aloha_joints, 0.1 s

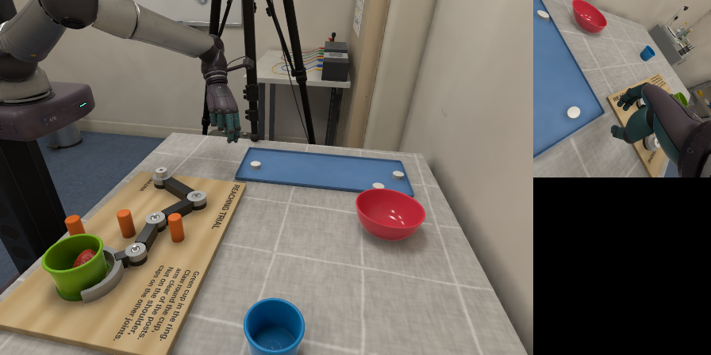R joints 20 66 66 89 84 -88 -56, 603 79 131, 0 0 -100, 51 -86 0, 39, tips 15 20 124, 24 74 126, 6 74 125, -10 40 66, -21 39 59. Torso joints 645. Base. Camera 844 -728 498, -14 84 -52, 98 17 1
[0.352, 1.161, 1.153, 1.549, 1.463, -1.542, -0.972, 0.41, 0.015, 0.020, 0.124, 0.024, 0.074, 0.126, 0.006, 0.074, 0.125, -0.010, 0.040, 0.066, -0.021, 0.039, 0.059, 0.645, 0.000, 0.000, 0.000]

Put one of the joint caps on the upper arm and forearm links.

[0.308, 1.214, 1.133, 1.459, 1.344, -1.356, -1.236, 0.41, 0.015, 0.020, 0.124, 0.024, 0.074, 0.126, 0.006, 0.074, 0.125, -0.010, 0.040, 0.066, -0.021, 0.039, 0.059, 0.645, 0.000, 0.000, 0.000]
